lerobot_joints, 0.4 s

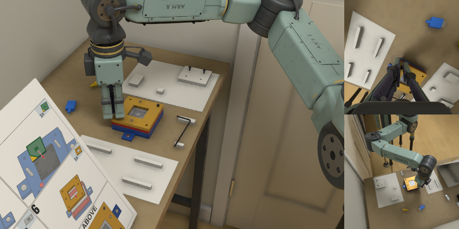R joints 75 101 -79 103 -76 99 -164, 674 -181 53, 0 0 -100, 25 -97 0, 5. Torso joints 546. Base. Camera 494 461 594, 6 -76 -64, -99 -10 3
{"j1.pos": 74.8, "j2.pos": 101.0, "j3.pos": -78.5, "j4.pos": 103.0, "j5.pos": -76.3, "j6.pos": 98.6, "j7.pos": -163.9, "grip.pos": 5, "t1.pos": 545.7, "forward.pos": 0.0, "left.pos": 0.0, "turn_left.pos": 0.0}

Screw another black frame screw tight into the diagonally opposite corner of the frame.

{"j1.pos": 74.9, "j2.pos": 100.5, "j3.pos": -79.0, "j4.pos": 103.5, "j5.pos": -77.0, "j6.pos": 98.1, "j7.pos": -163.7, "grip.pos": 0, "t1.pos": 545.7, "forward.pos": 0.0, "left.pos": -0.1, "turn_left.pos": 0.0}
